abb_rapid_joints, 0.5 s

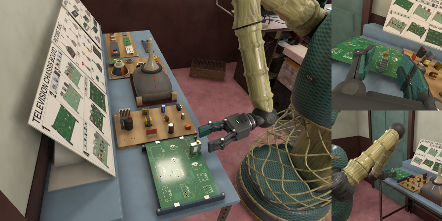R joints 120 -10 41 123 -157 -89 151, 671 168 71, 97 17 -18, 18 -98 0, 60. Torso joints 518. Camera 913 668 658, -13 -75 -65, -99 16 2
MoveAbsJ [120.2,-9.8,41.3,122.6,-157.0,-88.8,150.7], vmax, fine, tool0;
g_MoveTo 60.2;
Set_torso [518.1];

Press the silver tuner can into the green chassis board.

MoveAbsJ [119.5,-10.1,40.5,121.4,-157.8,-88.4,150.8], vmax, fine, tool0;
g_MoveTo 33.2;
